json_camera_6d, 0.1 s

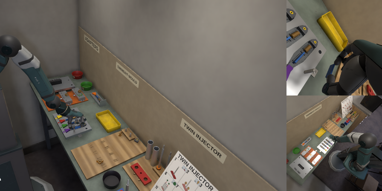R -395 193 1391, 3 92 38, 82 -24 51, 17, tips 17 24 107, 18 68 108, 7 44 64. Base. Camera 1069, 12 -82 -57
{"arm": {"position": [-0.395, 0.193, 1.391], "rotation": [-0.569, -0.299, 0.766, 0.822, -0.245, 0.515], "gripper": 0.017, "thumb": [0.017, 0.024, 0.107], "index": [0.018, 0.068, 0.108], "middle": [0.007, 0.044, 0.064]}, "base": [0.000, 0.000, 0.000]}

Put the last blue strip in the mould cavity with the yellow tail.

{"arm": {"position": [-0.395, 0.194, 1.391], "rotation": [-0.569, -0.299, 0.766, 0.822, -0.245, 0.514], "gripper": 0.002, "thumb": [0.017, 0.026, 0.105], "index": [0.018, 0.064, 0.106], "middle": [0.007, 0.044, 0.064]}, "base": [0.054, 0.000, 0.000]}
